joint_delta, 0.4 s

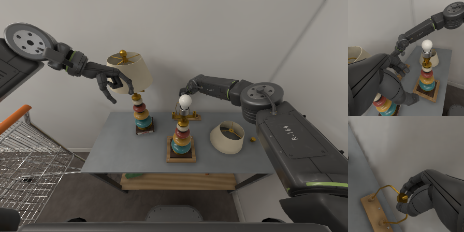R joints 90 11 -117 48 -79 34 -169, 708 -60 169, 0 0 -100, 89 45 0, 17, tips 13 24 104, 20 54 105, 5 53 105, -9 33 53, -18 33 48. L joints 88 66 -63 113 119 -71 17, 430 167 425, -32 -36 -88, -75 67 -1, 47, tips 12 -9 105, 20 -69 105, 5 -69 105, -8 -34 55, -18 -32 50. Torso joints 728. Base. Head 0 48. Camera 134 1 657, 67 0 -74, 0 -100 0

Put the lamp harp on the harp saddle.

R545516508535502533513485t501514496i499493498m501492497r500500498l500500497 L500500500500500500500501t500500500i500501500m500500500r500500500l501500500 B500500500
